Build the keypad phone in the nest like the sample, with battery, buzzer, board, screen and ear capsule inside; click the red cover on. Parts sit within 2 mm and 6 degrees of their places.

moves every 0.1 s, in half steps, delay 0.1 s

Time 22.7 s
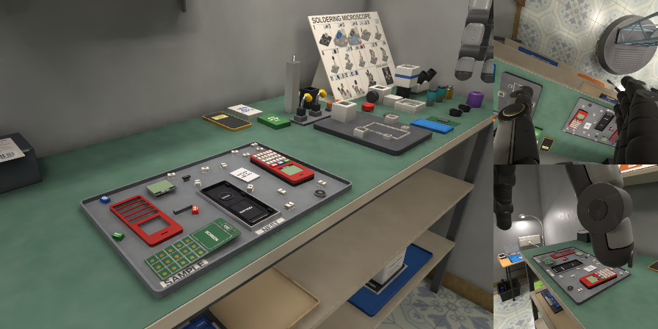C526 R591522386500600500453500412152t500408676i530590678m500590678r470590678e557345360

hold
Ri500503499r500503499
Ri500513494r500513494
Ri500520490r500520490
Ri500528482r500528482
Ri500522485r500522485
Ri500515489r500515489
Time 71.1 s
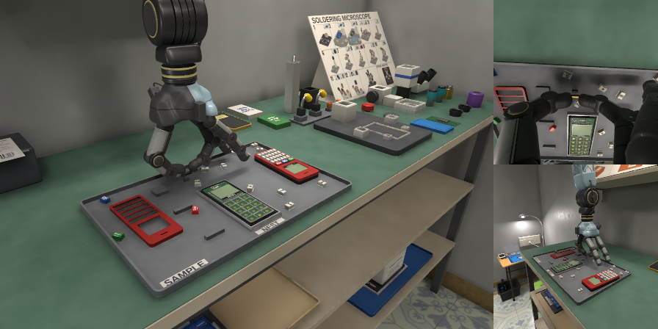C526 R473579404500600500576500566009t500482658i530618662m500514660r470619661e490399375

R548484468
R555496462
R553506464
R537512474
R522516487
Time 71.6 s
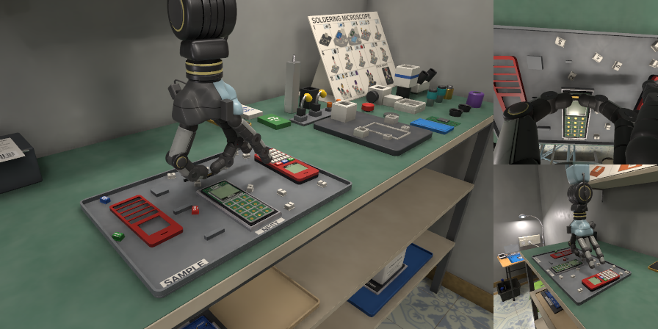C526 R486577395500600500576500566009t500482658i530618662m500514660r470618663e494393376

R509516495
R502512498
R500506500
R500504500
hold
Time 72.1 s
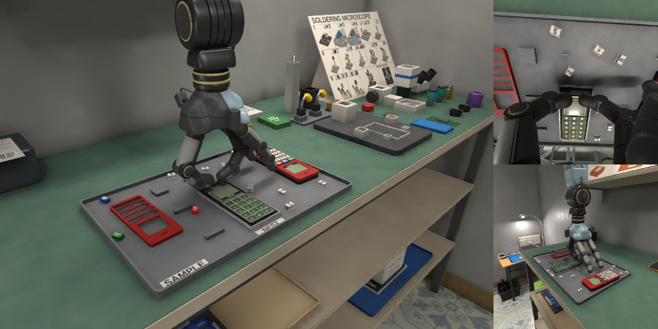C526 R487580394500600500576500566009t500482658i530618662m500514660r470618663e495396376

hold
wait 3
R500502500
R502506502
R502506502
R500504500
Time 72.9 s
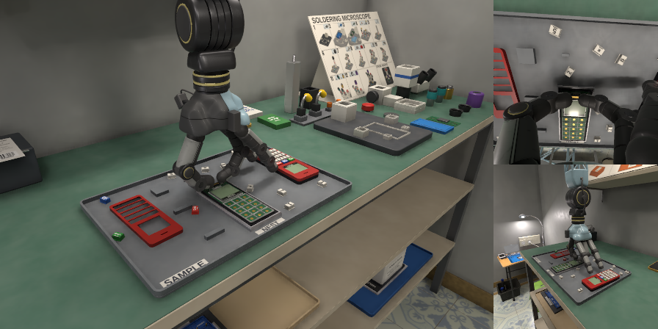C526 R487581394500600500576500566009t500482658i530618662m500514660r470618663e495397377

hold
Rt500499500m500501500
hold
Rt500498500m500502500
Ri500503498m500503500r500503497
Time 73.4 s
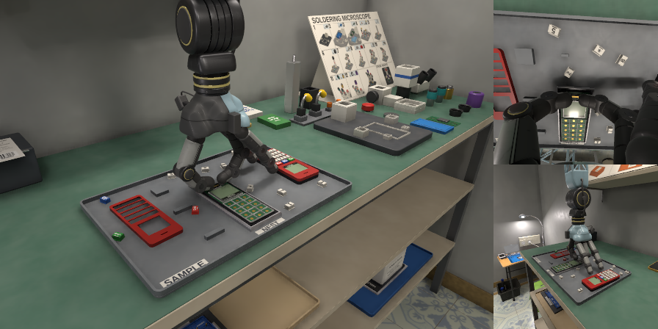C526 R487581394500600500576500566010t500482658i530618662m500515660r470618663e495398377

Ri500505496r500505496
Ri500505496r500506495
hold
Ri500502498
Rt500501500i500502498m500498500r500502499
R500494500i500499500r500500501
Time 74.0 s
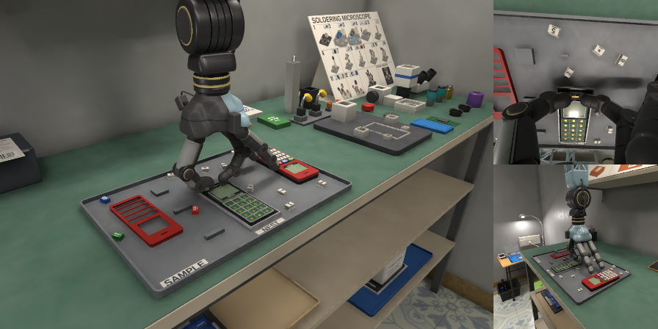C526 R487581394500600500576500566014t500481658i530623658m500518660r470623658e495398377

R500488502500498500500i500501499m500499500r500501499
R497480508500492500500
R494474517500480500500
R485478540500454500500r500504496
R478486562500430500500
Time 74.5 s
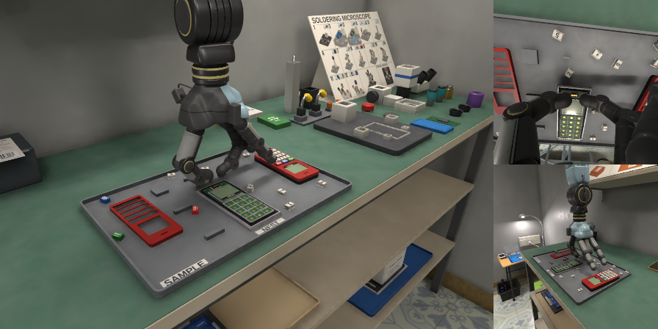C526 R487577396500600500570500571012t500481658i530625657m500516660r470621660e496394376

R475498574498420500500e552524520
R477508572500422500500e558538523
R484518550500444500500
R491522527500470500500
R495520509502488500500
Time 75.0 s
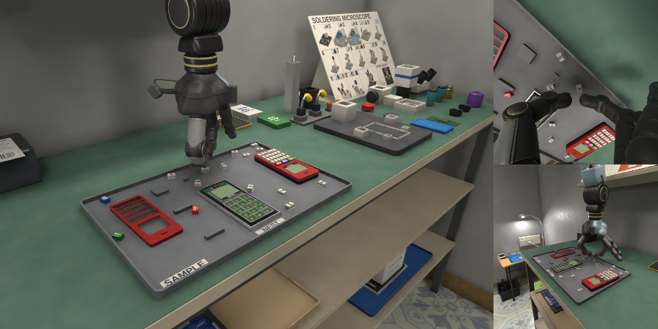C526 R481577413500600499513501599012t500481658i530625657m500516660r470622659e508400381

R500510504
R500504498
hold
hold
hold
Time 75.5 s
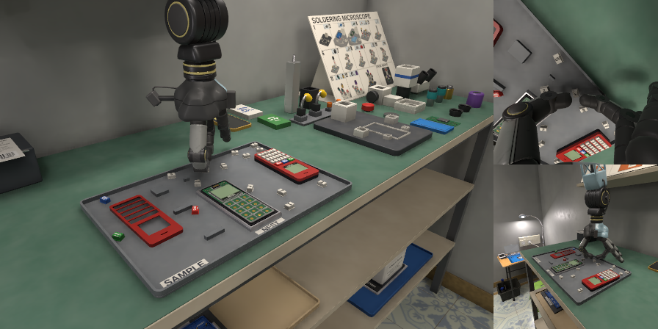C526 R480580414500600500507500600012t500481658i530625657m500516660r470622659e508404381

hold
R500506500
R498512498500502500500t500502500m500498500r500503497
R498512498t500505500m500495500
R498508500
R500504500t500504500m500495500r500503497
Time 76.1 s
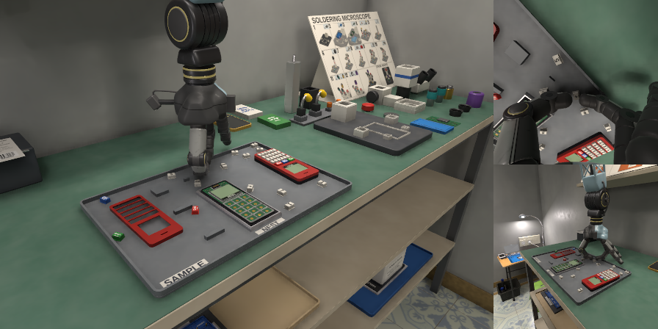C526 R480582414500600500509500600009t500483658i530625657m500515660r470622660e507405381

Rt500504500m500495500
Rt500499500m500499500
Rt500500499i500497502m500499499r500502498
Ri500496504m500499498r500502499
Rt500502499i500495504m500498499r500501499
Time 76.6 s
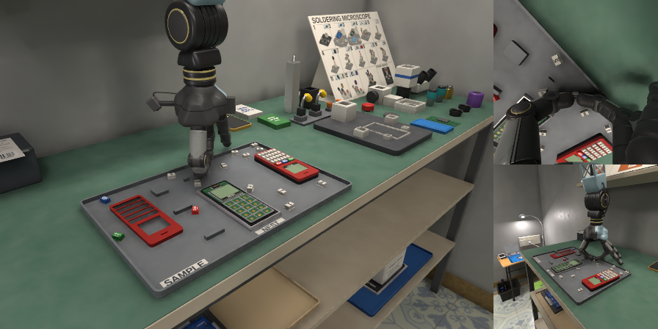C526 R480583414500600500509500600003t500485658i530624657m500511661r470620661e507406381

R500494500i500496504
R500488498r500499501
R503474494500508500500i500498501r500497502
R506464487500520500500i500501499r500498502
R514462471500542500500r500499500
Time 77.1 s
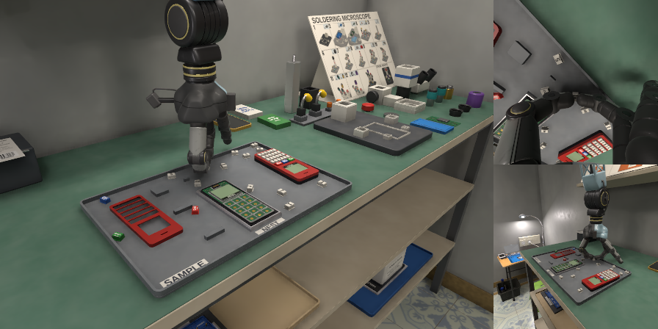C526 R481580414500600500511500599003t500485658i530619662m500511660r470620661e507403381

R524470455498564500500i500499500m500497499r500499501
R527478447498578500500r500501499
R529486443500584500500
R529494443500586500500
R529498441500584500500
